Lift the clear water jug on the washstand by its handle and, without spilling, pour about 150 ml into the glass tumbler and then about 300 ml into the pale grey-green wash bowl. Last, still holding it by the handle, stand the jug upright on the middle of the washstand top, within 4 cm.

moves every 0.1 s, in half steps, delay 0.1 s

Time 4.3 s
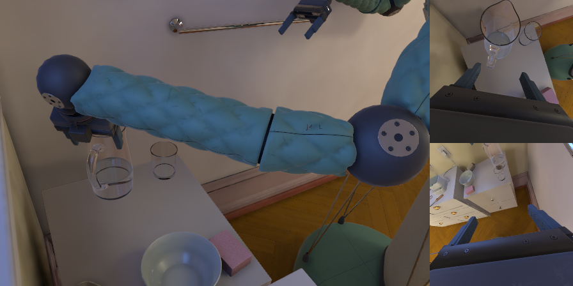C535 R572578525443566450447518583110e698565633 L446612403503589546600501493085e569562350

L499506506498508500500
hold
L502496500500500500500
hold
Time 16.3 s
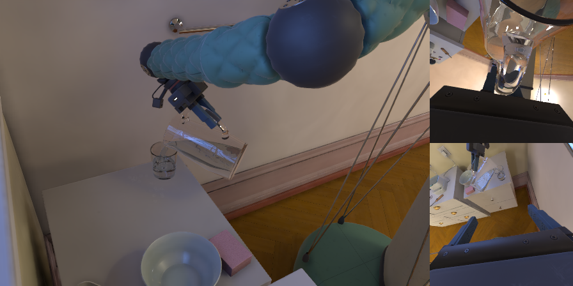C535 R572577525443566450447518583110e698565633 L513613436573562472536499593021e539528355

L500488502498500498500e481490521
Le484492519
L504494501500500502500
L511502498502500509500
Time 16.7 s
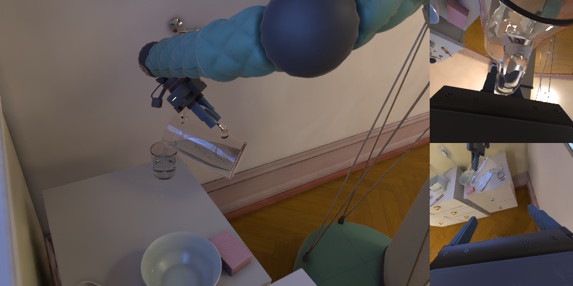C535 R572578525443566450447518583110e698565633 L513612436573562472536500593021e537526355

L518514494505500515500
L524522493508500520500
L526530491510500522500
L524530491509500524500
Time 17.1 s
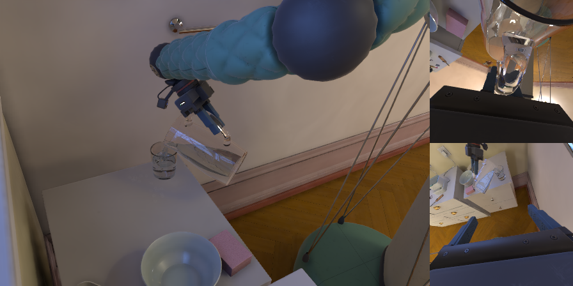C535 R573577525443566450447518583110e698565633 L517619434562575476537499593021e541524348

L522524492508500522500
L517516497505500517500
L508504500502500509500
hold
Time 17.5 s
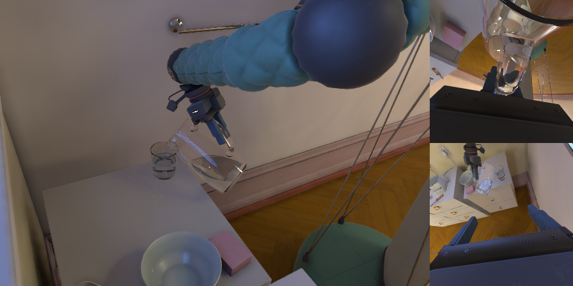C535 R573577525443566450447518583110e698565633 L520624433551583479537500593021e544523343

hold
L502490502502500502500
hold
hold
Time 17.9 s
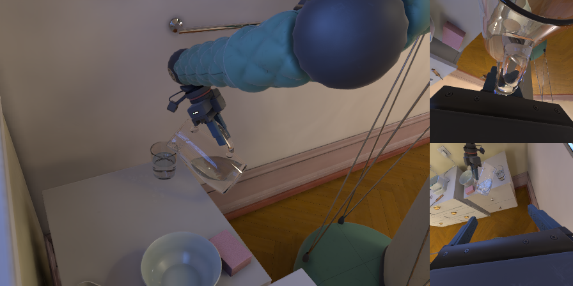C535 R572578525444566450447518583110e698565633 L520624433551584480537500593021e545523343

hold
hold
L502488502
L504488503
